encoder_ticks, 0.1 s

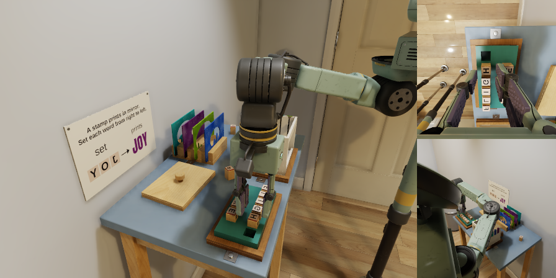R joints -42 104 -85 73 -78 99 11, 328 593 76, 0 0 -100, 96 27 0, 34. Torso joints 554. Base. Camera 118 951 420, 60 -67 -44, -75 -66 -3
1566,3227,1083,2883,1158,3170,2178,34,554,0,0,2048

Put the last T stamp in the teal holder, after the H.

1603,3262,1119,2896,1187,3212,2268,34,553,0,0,2048
